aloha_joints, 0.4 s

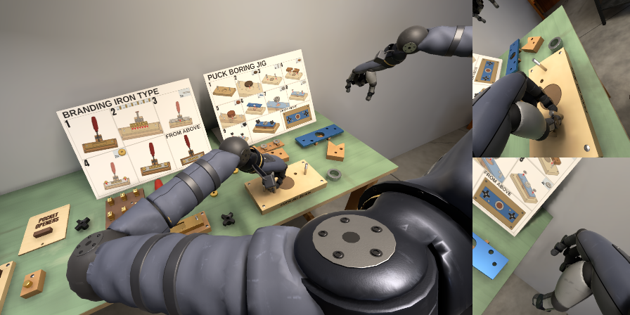R joints 105 79 -107 107 74 -55 31, 536 -400 1033, 0 0 -100, 100 5 0, 47, tips 15 5 124, 15 89 126, 6 44 74, -10 40 66, -22 39 60. L joints 65 50 -82 120 83 -51 -20, 405 68 929, 2 -5 -100, -9 99 -5, 0, tips 15 -37 124, 16 -57 125, 6 -45 63, -10 -43 56, -22 -42 51. Torso joints 724. Base. Camera 45 340 1454, 68 -30 -67, -48 -88 -9
[1.143, 0.870, -1.423, 2.092, 1.456, -0.883, -0.353, 0.00, 0.015, -0.037, 0.124, 0.016, -0.057, 0.125, 0.006, -0.045, 0.063, -0.010, -0.043, 0.056, -0.022, -0.042, 0.051, 1.840, 1.381, -1.866, 1.872, 1.293, -0.954, 0.544, 0.49, 0.015, 0.005, 0.124, 0.015, 0.089, 0.126, 0.006, 0.044, 0.074, -0.010, 0.040, 0.066, -0.022, 0.039, 0.060, 0.724, 0.000, 0.000, 0.000]

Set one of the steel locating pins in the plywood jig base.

[1.146, 0.872, -1.421, 2.095, 1.460, -0.887, -0.351, 0.00, 0.015, -0.035, 0.124, 0.016, -0.059, 0.125, 0.006, -0.045, 0.062, -0.010, -0.043, 0.056, -0.021, -0.041, 0.052, 1.841, 1.381, -1.866, 1.871, 1.294, -0.955, 0.544, 0.48, 0.014, 0.005, 0.125, 0.015, 0.089, 0.126, 0.006, 0.044, 0.074, -0.010, 0.040, 0.066, -0.022, 0.039, 0.059, 0.724, 0.000, 0.000, 0.000]
